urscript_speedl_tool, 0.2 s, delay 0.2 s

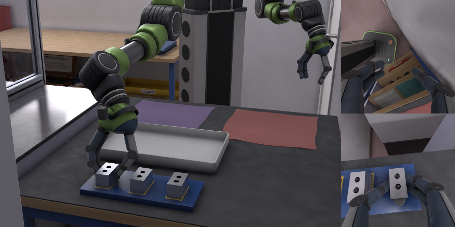R -136 454 885, -17 85 -51, -95 -1 30, 24, tips 0 -21 144, 12 20 146, -12 21 146. L 508 424 1556, -7 100 0, 53 3 -85, 57, tips 0 38 146, 12 -36 146, -12 -36 146. Base. Camera 493, 0 34 94, 100 0 0

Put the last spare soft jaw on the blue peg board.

speedl(in_tool([0.006, -0.001, -0.012, 0.00, 0.00, 0.00]), a=5) # right
rq_move(196) # right
set_thumb([0.000, -0.039, 0.009]) # right
set_index([0.000, 0.035, 0.008]) # right
set_middle([0.000, 0.035, 0.008]) # right
speedl(in_tool([-0.025, -0.061, -0.008, 0.29, -0.02, 0.23]), a=5) # left
rq_move(138) # left
set_thumb([0.000, 0.000, 0.000]) # left
set_index([0.000, 0.000, 0.000]) # left
set_middle([0.000, 0.000, 0.000]) # left
set_base([0.000, 0.000, 0.00])
